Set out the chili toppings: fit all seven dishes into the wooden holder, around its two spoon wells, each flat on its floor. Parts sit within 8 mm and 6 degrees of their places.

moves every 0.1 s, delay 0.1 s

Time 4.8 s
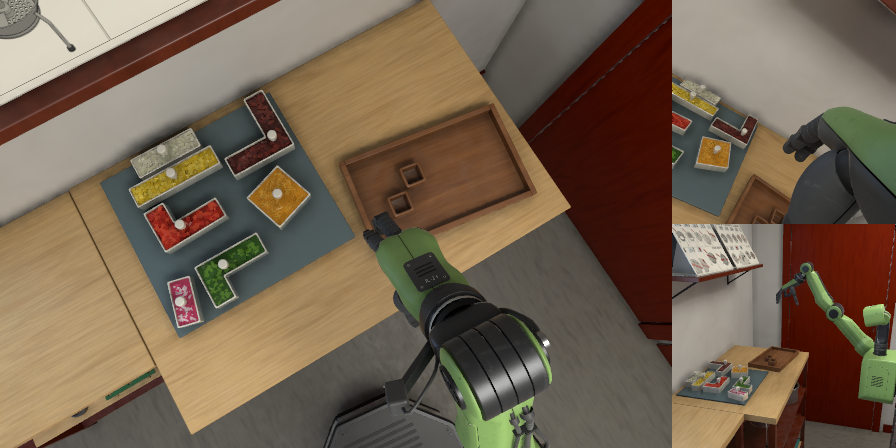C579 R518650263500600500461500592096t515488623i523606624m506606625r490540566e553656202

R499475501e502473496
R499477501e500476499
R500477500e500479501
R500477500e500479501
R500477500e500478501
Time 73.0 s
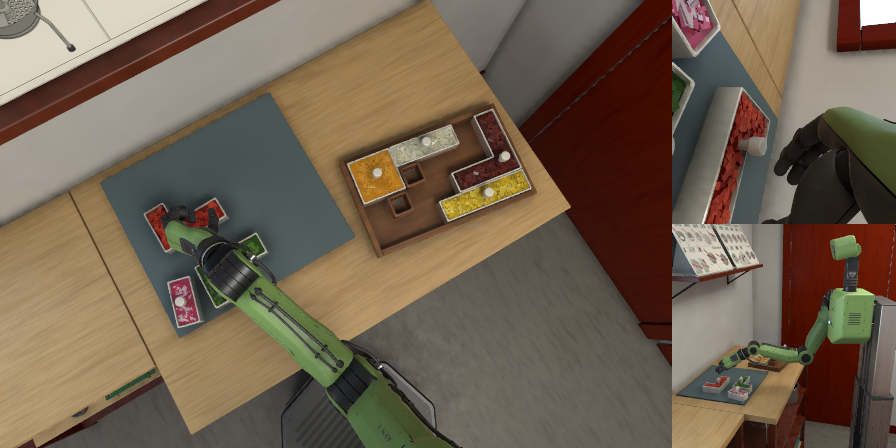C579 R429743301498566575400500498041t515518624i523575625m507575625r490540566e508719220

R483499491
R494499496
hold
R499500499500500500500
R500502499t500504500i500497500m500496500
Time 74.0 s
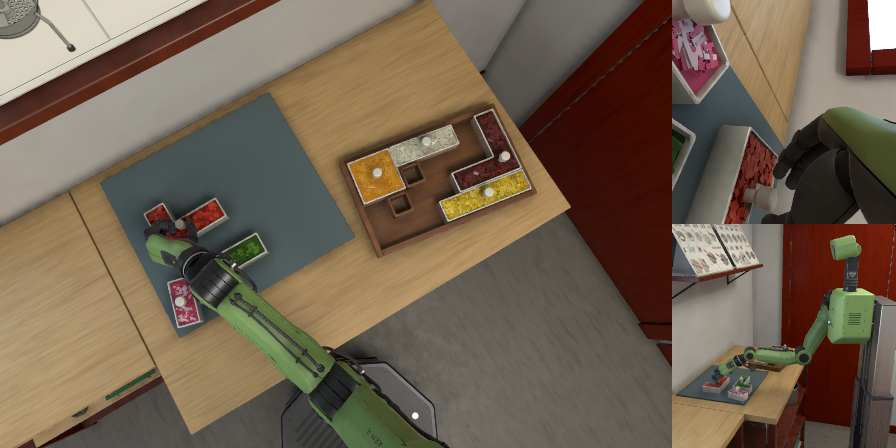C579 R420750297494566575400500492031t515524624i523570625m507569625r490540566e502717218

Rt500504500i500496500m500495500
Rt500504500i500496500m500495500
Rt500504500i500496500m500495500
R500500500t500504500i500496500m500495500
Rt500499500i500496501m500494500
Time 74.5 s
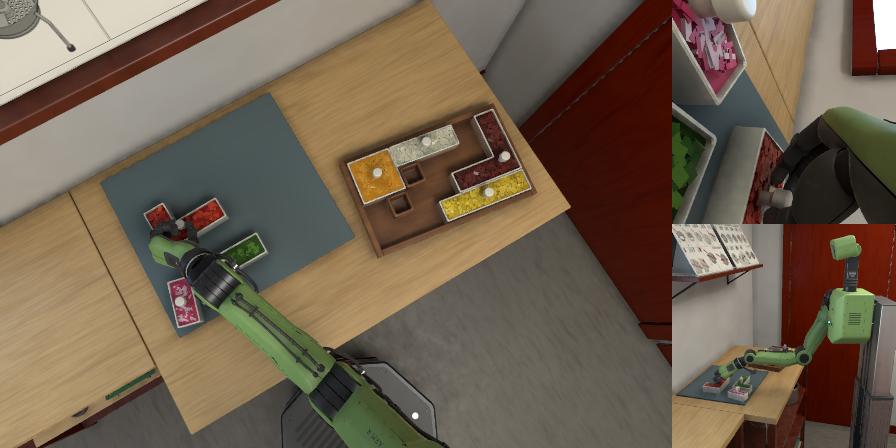C579 R420753297494566575400500492018t516529625i523564625m507561626r490540566e502718218

Ri500496500m500500499
Ri500495500
Ri500494500
Ri500495500
Rt500505499i500499499m500498499
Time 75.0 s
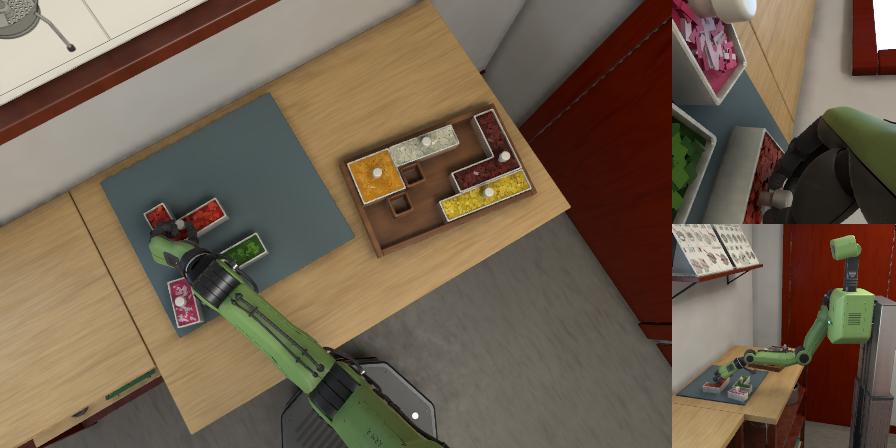C579 R420753297494566575400500492017t515528625i524558626m507561625r490540566e502718218

Rt500510498i499497498m499496499r500501498
Rt500511498m499495499r500500497
Rt501511497i499495498m500495498r500500497
Rt501512496i499494497m500494497r500500497
Ri499494498r500500497
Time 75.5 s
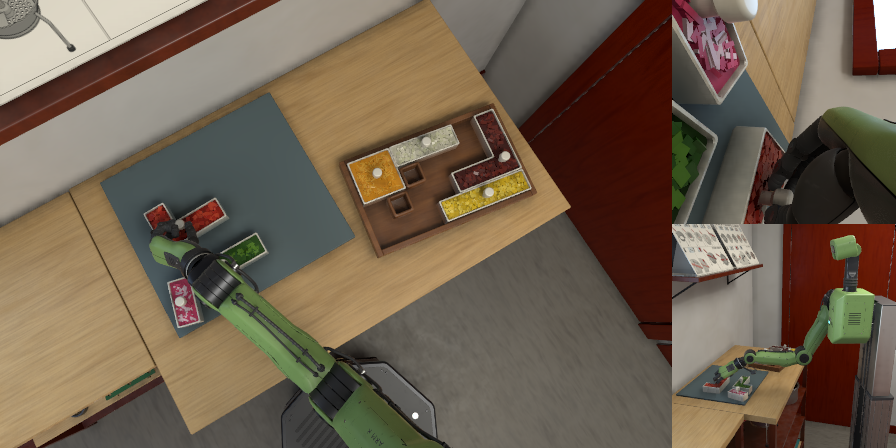C579 R420753297494566575400500492013t515531624i524557625m506560625r490540563e502718218

Rt501513496i499493498m499493497r500500497
Rt501513497r500501497
R500497500
R503486500i498494498r500501497
R507473500502500500500
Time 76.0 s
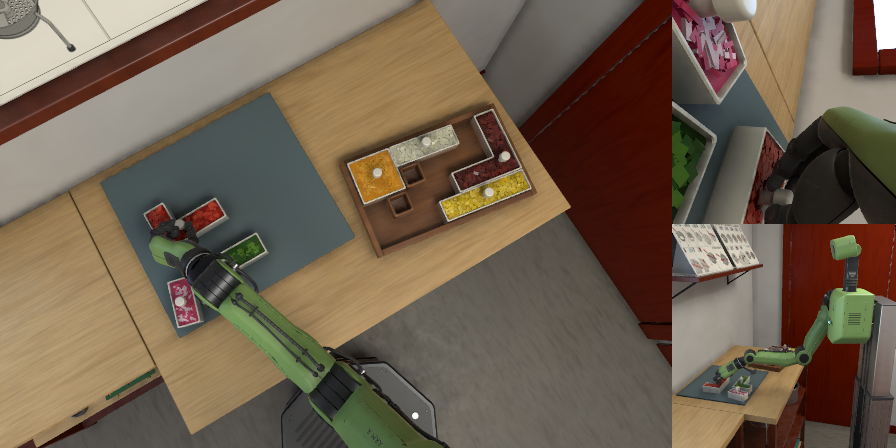C579 R420753297494566575400500492012t515531624i524556625m506560625r490541558e502718218

R516461501503501501500t501514496m500492497r500501498
R526455502504502501500t501515495i498492497m500491496
R540461502503504500500t501517494m500490496r500501499
R553473501501507499500t501518494i498491497
R561486500500508499500r500501500
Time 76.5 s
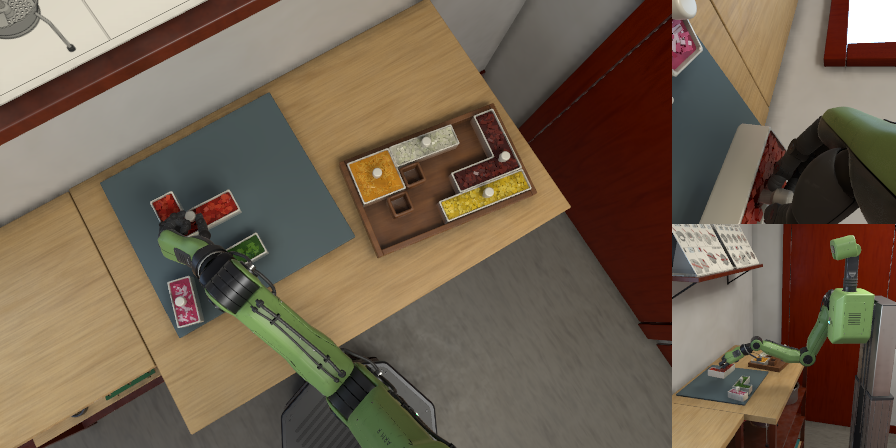C579 R434733297497563578400500496012t516532624i524557625m506560625r490543556e510721217

R564494499500509500500
R565500497500509500500
R564501497500508500500
R564502497501508500500
R565502498501507500500
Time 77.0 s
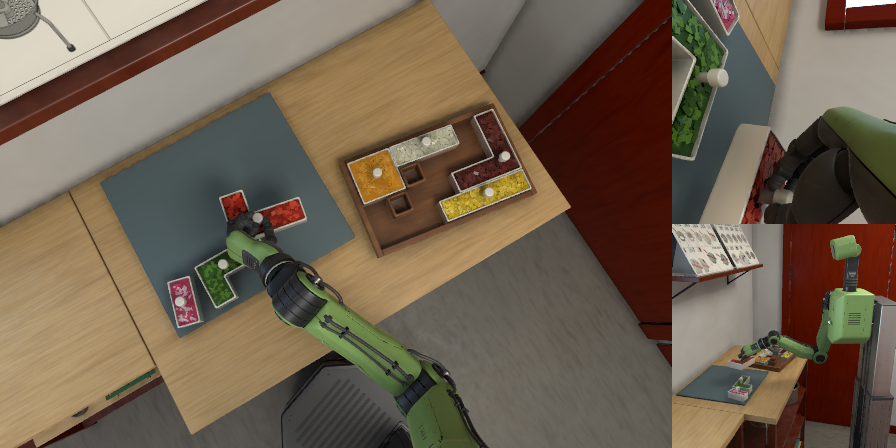C579 R470732295510563577401500512011t516532624i524557625m506560625r490543556e546723218

R565501499501505500500
R563499500
R555497502500499499500t500517494
R544495504498497498500
R532495505497496497500
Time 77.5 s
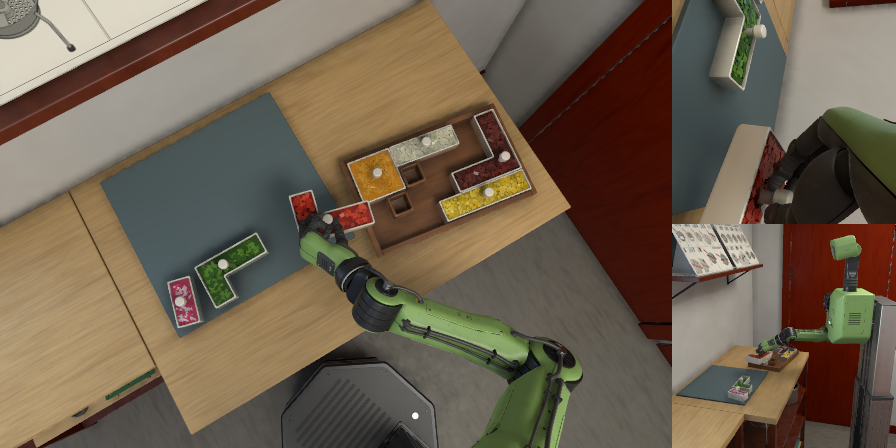C579 R499732295512562577401500515011t516532624i523556625m506560625r490543556e582704228

R523497504496496496500
R513499502497498497500
R505499500
hold
R500499499500500500500
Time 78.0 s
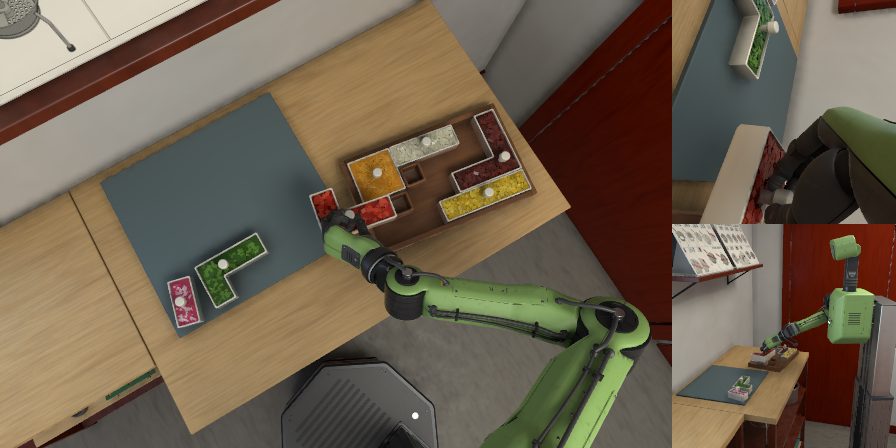C579 R507731296511565575401505510011t516532624i523556625m506560625r490543556e594678242

hold
R500499500 B500500499
B500500491
B500500475
R501499499t499517495i499492497m500489495 B500500457
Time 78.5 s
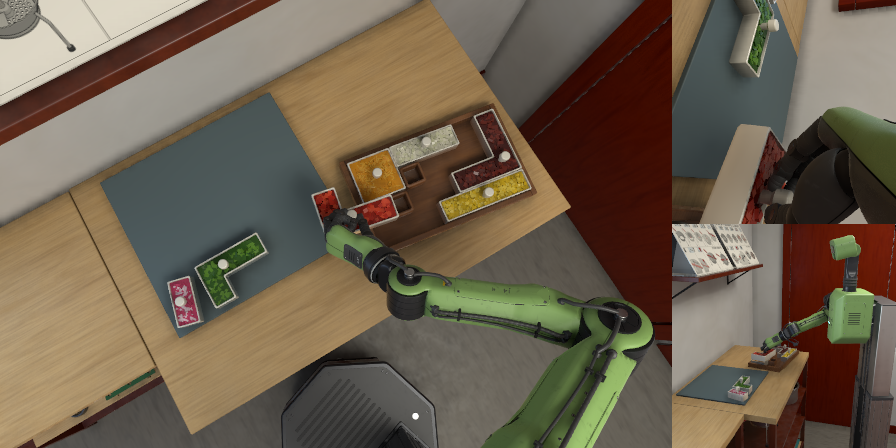C579 R509731296512566575401505512011t516532624i523556625m506560625r490543556e595677242

B500500448
B500500451
B500500464
B500500484
R497499500
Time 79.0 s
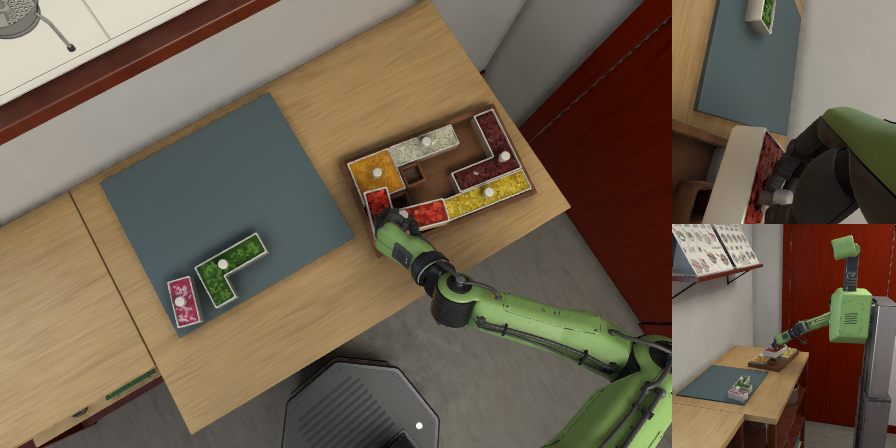C579 R533731296523566572404505527012t515531624i524556625m507559625r490543556e609677229

hold
hold
hold
Rt501518494i498494498
hold
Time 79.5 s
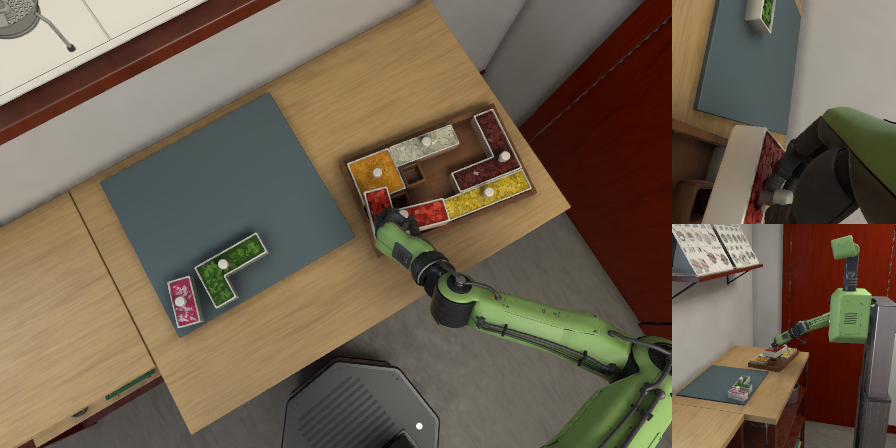C579 R532731296523566572404505527012t515531624i524556625m507559625r490543556e609677228

hold
R502510501500494499500
R506521501499489498500
R509526500499490499500
R508524499499494501500
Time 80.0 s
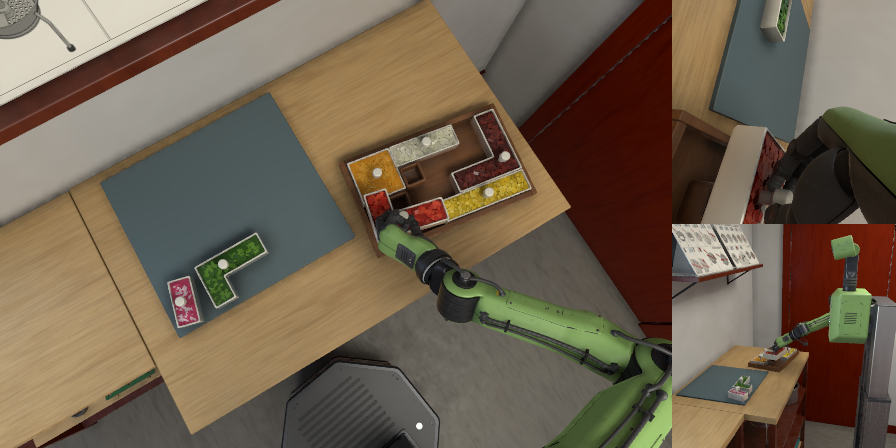C579 R533737297517566573402507517012t515531624i524556625m507560625r490543556e610676228

R504515498499497502500
hold
R499499499
hold
hold
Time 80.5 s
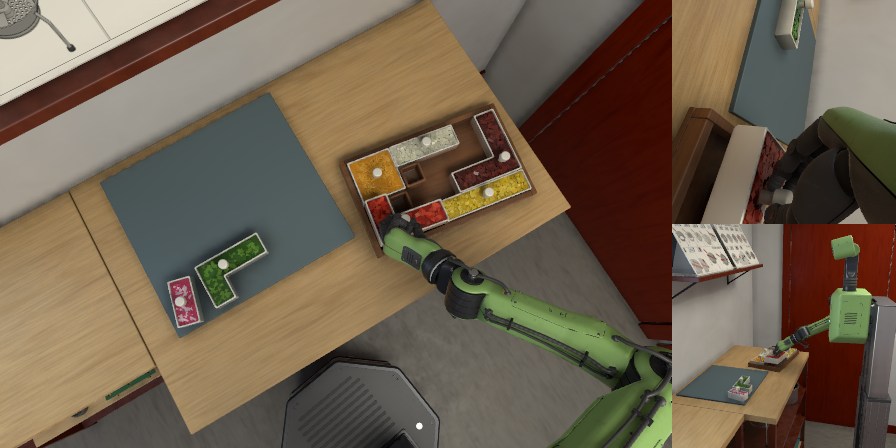C579 R535742296513567573401505514012t515531624i524556625m507560625r490543556e610678225

R501500499500499499500
R501501499501497499500
R501504499
R501507499501499501500
R500508499
